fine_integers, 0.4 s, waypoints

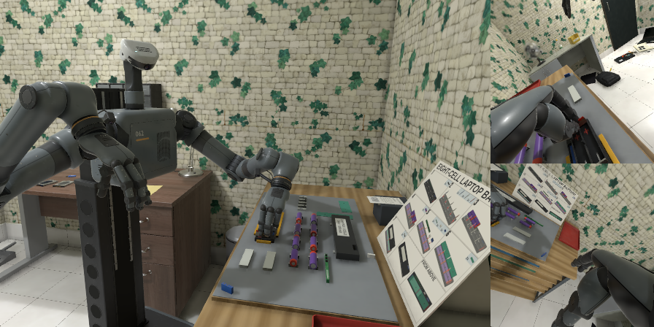R 399 -404 237, 0 -1 -100, 100 -1 0, 96, tips 17 -13 122, 29 106 123, 6 107 125, -18 107 121. L 563 -22 45, -11 -14 -98, -23 97 -12, 0, tips 17 -41 123, 24 -53 125, 6 -53 124, -14 -43 57. Base. Camera 922 -881 461, -43 87 -22, 89 45 2
39889,-40411,23746,22239,22097,-71,9600,1689,-1273,12193,2906,10601,12348,560,10704,12460,-1797,10683,12107,56331,-2212,4475,3353,-29941,1988,0,1660,-4138,12256,2400,-5289,12468,560,-5259,12395,-1357,-4310,5677,0,0,0

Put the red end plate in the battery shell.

39917,-40425,23720,22240,22099,-75,9600,1682,-1267,12195,2905,10593,12351,560,10697,12462,-1797,10676,12109,56585,-2804,4245,3365,-29933,1969,0,2164,-7055,10725,2201,-3304,11476,560,-3855,11592,-1347,-4314,5668,5,0,1
